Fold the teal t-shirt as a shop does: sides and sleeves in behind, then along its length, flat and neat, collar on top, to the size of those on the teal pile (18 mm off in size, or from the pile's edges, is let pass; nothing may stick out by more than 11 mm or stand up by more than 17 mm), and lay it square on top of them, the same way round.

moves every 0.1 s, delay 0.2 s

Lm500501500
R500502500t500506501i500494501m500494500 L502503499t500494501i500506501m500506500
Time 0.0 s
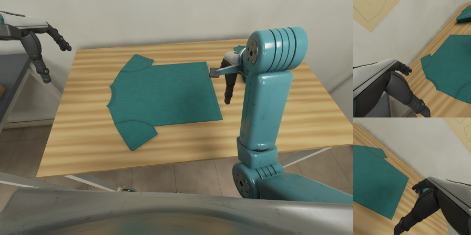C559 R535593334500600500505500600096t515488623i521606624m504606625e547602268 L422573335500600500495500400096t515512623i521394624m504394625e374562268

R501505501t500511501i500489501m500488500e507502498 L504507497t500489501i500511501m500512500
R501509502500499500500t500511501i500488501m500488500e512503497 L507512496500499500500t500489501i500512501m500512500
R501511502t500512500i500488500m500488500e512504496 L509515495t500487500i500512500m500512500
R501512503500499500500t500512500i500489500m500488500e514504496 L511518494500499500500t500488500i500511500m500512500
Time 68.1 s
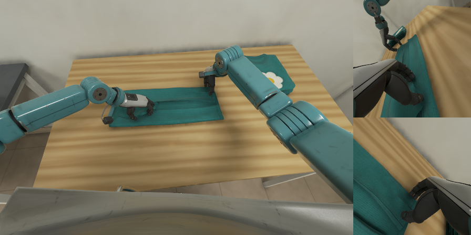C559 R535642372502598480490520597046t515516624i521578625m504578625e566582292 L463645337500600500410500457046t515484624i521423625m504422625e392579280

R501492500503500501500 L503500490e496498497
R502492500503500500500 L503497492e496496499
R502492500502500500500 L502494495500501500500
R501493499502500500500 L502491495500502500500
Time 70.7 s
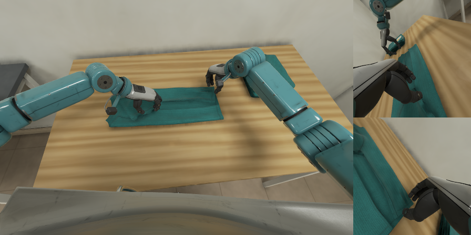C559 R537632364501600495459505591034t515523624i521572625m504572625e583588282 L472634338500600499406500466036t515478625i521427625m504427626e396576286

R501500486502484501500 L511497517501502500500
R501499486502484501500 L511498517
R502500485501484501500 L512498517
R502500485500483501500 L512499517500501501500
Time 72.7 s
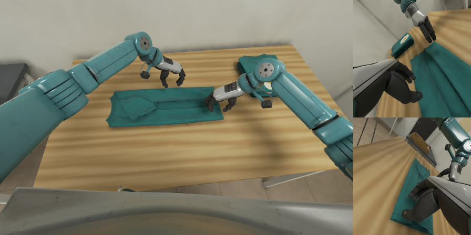C559 R540634339500600500400500510036t515521624i521572625m504573625e596586276 L495632368500600499404500473036t515479625i521427625m504427626e436571305

L500500500
hold
L500500500500501500500
R499500500
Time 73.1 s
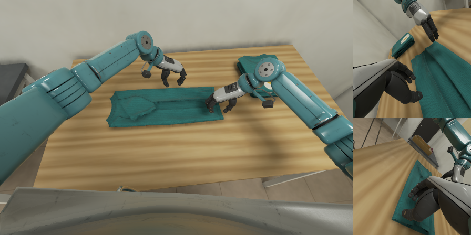C559 R540634338500600500400500507036t515521624i521572625m504573625e596586276 L495632369500600500404500473036t515479625i521427625m504427626e437570305

R497500500 B500498500
R496500500 B500496500
R496500500 B501495500
R494500499 B501494500
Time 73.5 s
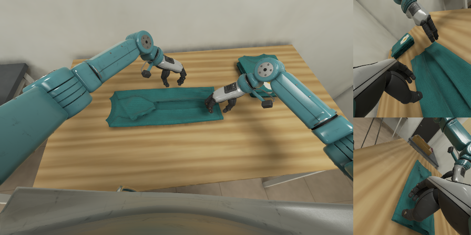C559 R539634338500600500400500507036t515521624i521572625m504573625e596586276 L496631369500600500404500474036t515479625i521427625m504427626e437570305

R492500499 B501492500
R491500499 B501491500
R491500499 B502490500
R489500499 B502489500
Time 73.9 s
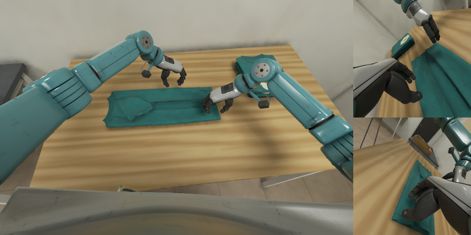C559 R537634337500600500400500507036t515521624i521572625m504573625e594586277 L496632369500600500404500474036t515479625i521427625m504427626e437570305

R488500499 B502489500
R487500498 B502488500
R486500498 L500500500 B502486500
R486500499 B502485500
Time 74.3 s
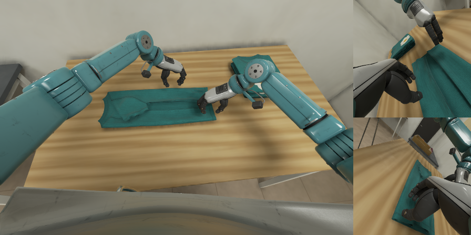C559 R532634337500600500400500507036t515521624i521572625m504573625e592587278 L495632369500600500404500473036t515479625i521427625m504427626e437570305

R485500499 B502485500
R484500498 B502485500
R484500498 B503485500
R484500498 B503484500
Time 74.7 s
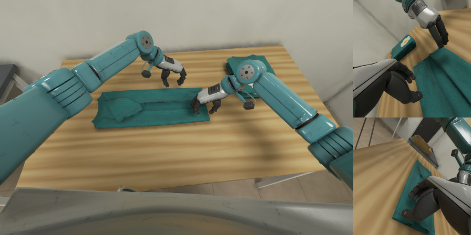C559 R525634336500600500400500507036t515521624i521572625m504573625e588588279 L495632369500600500404500474036t515479625i521427625m504427626e436570305

R484501499 B502484500
R484500498 B502484500
R484500498 B503484500
R485500498 B503485500
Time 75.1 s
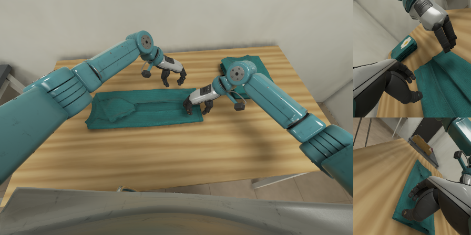C559 R518635336500600500400500507036t515521624i521572625m504573625e584589280 L495632369500600500404500473036t515479625i521427625m504427626e436570305

R485500499 B502485500
R485500498 B502485500
R485500498 B502486500
R487500499 B502487500
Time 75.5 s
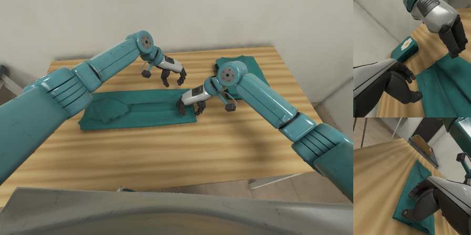C559 R512634335500600500400500507036t515521624i521572625m504573625e581589281 L495632369500600500404500473036t515479625i521427625m504427626e437570305

R487499499 B502488500
R488500499 B502488500
R490500499 B502489500
R491500499 B501491500
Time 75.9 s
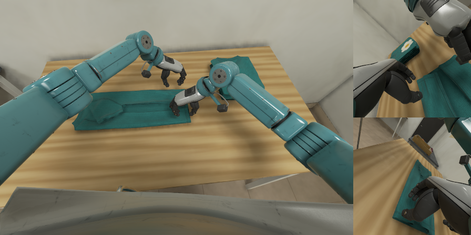C559 R506634334500600500400500507036t515521624i521572625m504573625e578590283 L495632369500600500404500473036t515479625i521427625m504427626e437570305

R491500499 B501492500
R492500499 B501493500
R494500499 B501494500
R496500500 B501496500
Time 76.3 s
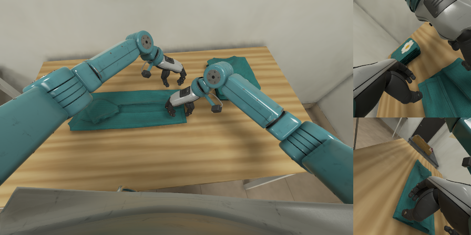C559 R502634334500600500400500507036t515521624i521572625m504573625e574590283 L495632369500600500404500473036t515479625i521427625m504427626e437570305

R497500500 B501497500
R498500500
hold
hold
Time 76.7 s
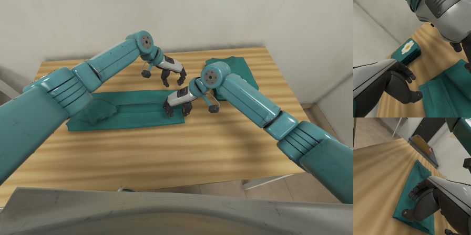C559 R500634334500600500400500507036t515521624i521572625m504573625e573590284 L495632369500600500404500473036t515479625i521427625m504427626e437570305

hold
R500499500 L500499500
Re501503501 Le496503501
Re502507503 Le493507502
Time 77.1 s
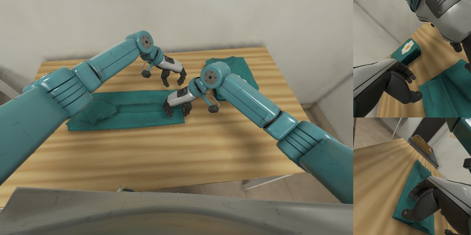C559 R500634334500600500400500507036t515521624i521572625m504573625e573590284 L495632369500600500404500473036t515479625i521427625m504427626e437570305

Re503510504 Le491510503
Re504511505 Le490511504
Re504513506 L500499500e489512505
Re504515507 Le489514506
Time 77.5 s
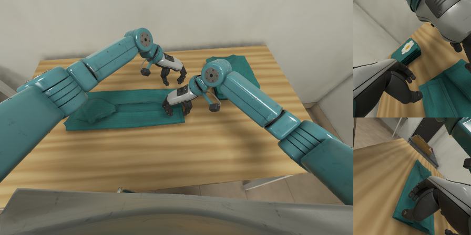C559 R500631333500600500400500507036t515521624i521572625m504573625e574590284 L495629368500600500404500474036t515479625i521427625m504427626e435570305

Re504516508 Le488515506
R500499500e503517509 L500499500e489515507
Re503517509 Le489515507
Re503517510 Le491515507
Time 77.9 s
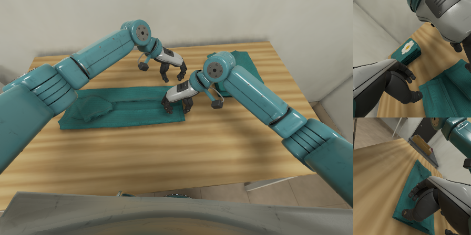C559 R500622330500600500400500507036t515521624i521572625m504573625e576587284 L495620365500600500404499473036t515479625i521427625m504427626e430567305

Re502516510 Le491515507
Re502516510 Le492515507
R500500500e501515510 L500500500e493513507
R500501500e501514509 Le494512506
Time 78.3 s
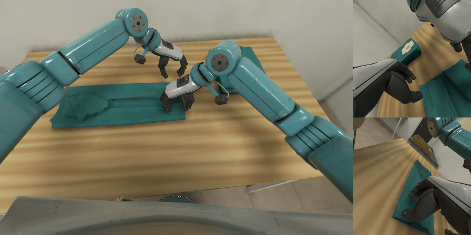C559 R500613326500600500400500507036t515521624i521572625m504573625e577585284 L495610362500600500404500473036t515479625i521427625m504427626e426564304

Re500511508 Le496510506
Re500509506 L500501500e497509504
Re500507505 L500501500e498507503
R500501500 L500501500e498504502
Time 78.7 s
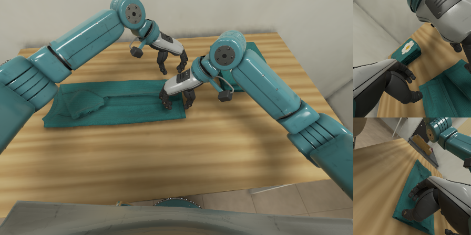C559 R500606323500600500400500507036t515521624i521572625m504573625e577584285 L495603359500600500404500473036t515479625i521427625m504427626e423562304

Le499502501
hold
hold
R499503500500499500500 L500503501500501500500
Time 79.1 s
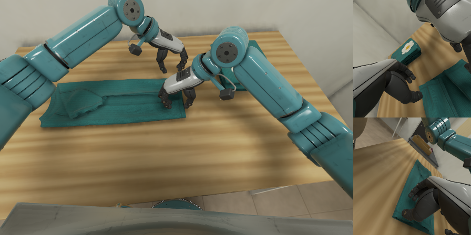C559 R500604323500600500400500507036t515521624i521572625m504573625e577584286 L495601358500600500404500473036t515479625i521427625m504427626e422562304

R498505500500498500500 L500506502
R498507500500498500500 L499509503500502500500
R498508501500497500500 L499510503500503500500
R498509501500496500500 L499511503500503500500
R498510501500496500500 L499512503500503499500
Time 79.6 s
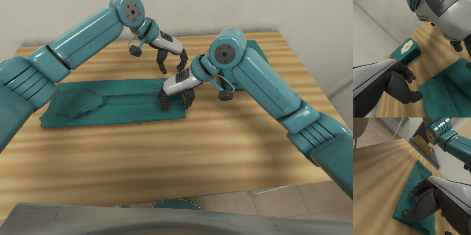C559 R499605323500600500400500505036t515521624i521572625m504573625e576584285 L495603359500600500403500475036t515479625i521427625m504427626e423563304

R499511501500497500500 L499513503500503499500
R499511500500498500500 L500514502500502500500
R499511500500498500500 L500514501500502500500
R500511500 L500513500
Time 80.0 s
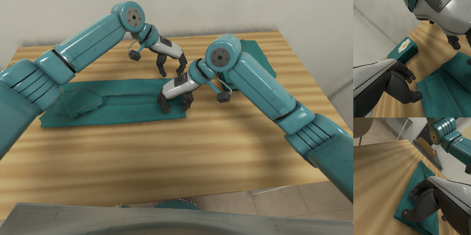C559 R498610323500600500400500499036t515521624i521572625m504573625e575585285 L494608360500600500402500480036t515479625i521427625m504427626e425565304

R500510500 L500512501
R500508500500499500500 L500511500500501500500
R500506500 L500509500
R500505500 L500506500
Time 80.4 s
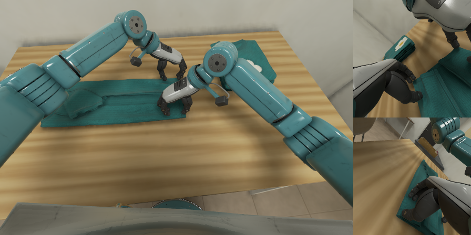C559 R498614323500600500400500498036t515521624i521572625m504573625e575586284 L494614360501600500402500482036t515479625i521427625m504427626e426567303

L500503500
hold
hold
R500501500
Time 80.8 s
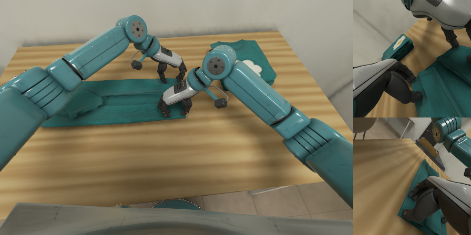C559 R498616323500600500400500497036t515521624i521572625m504573625e575587284 L494616360501600500402500482036t515479625i521427625m504427626e427568303

R500502500 L500502500
R500504500 L500504500
R500505500 L500505500
R500504500 L500505500
Ri500501500 L500505500i500500501
